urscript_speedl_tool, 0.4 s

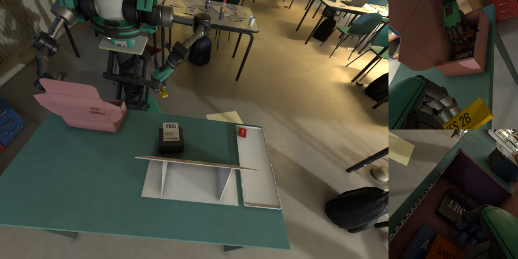R -481 745 641, 0 100 0, 100 0 -7, 54, tips 15 12 124, 21 81 126, 4 81 125, -12 81 121, -27 83 110. L -107 605 737, -1 100 0, 86 0 51, 25, tips 15 -25 124, 21 -65 126, 4 -65 125, -12 -64 122, -27 -62 109. Base. Camera 1557, 10 78 62, 99 -13 0

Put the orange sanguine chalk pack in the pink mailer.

speedl(in_tool([0.012, -0.003, -0.125, 0.00, 0.00, 0.00]), a=5) # right
rq_move(115) # right
set_thumb([0.000, 0.000, 0.000]) # right
set_index([0.000, 0.000, 0.000]) # right
set_middle([0.000, 0.000, 0.000]) # right
set_ring([0.000, 0.000, 0.000]) # right
set_little([0.000, 0.000, 0.000]) # right
speedl(in_tool([0.000, 0.000, 0.000, 0.00, 0.00, 0.00]), a=5) # left
rq_move(229) # left
set_thumb([0.000, 0.000, 0.000]) # left
set_index([0.000, 0.000, 0.000]) # left
set_middle([0.000, 0.000, 0.000]) # left
set_ring([0.000, 0.000, 0.000]) # left
set_little([0.000, 0.000, 0.000]) # left
set_base([0.000, 0.000, 0.000])
